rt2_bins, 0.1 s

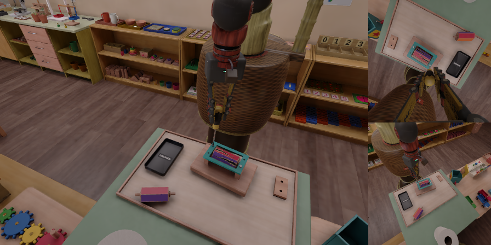R 384 34 936, 0 0 -100, 52 -86 0, 24. Camera 853 170 1312, -67 -36 -65, -47 88 0

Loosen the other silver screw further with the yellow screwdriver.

0 127 128 128 129 127 149 226
